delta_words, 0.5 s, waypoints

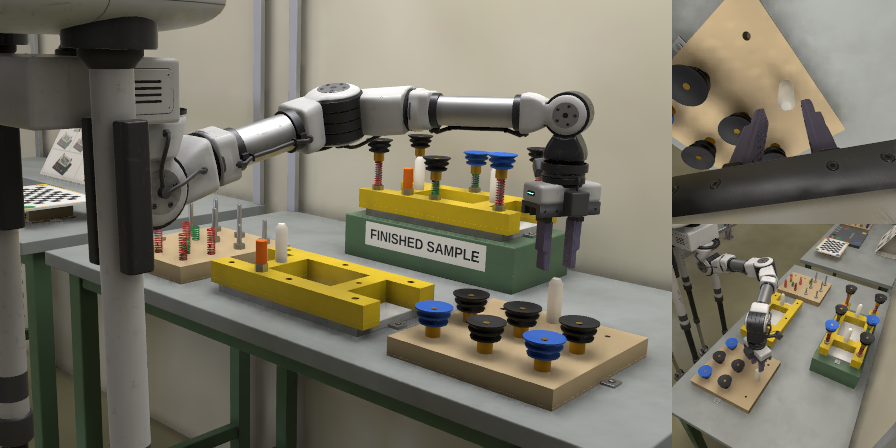R 345 312 1249, -1 100 0, 92 1 38, 38. Base. Camera 407, 0 21 98, 100 -2 0

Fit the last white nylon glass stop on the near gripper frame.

R right 3 down 57 tipaway 0 B500500500
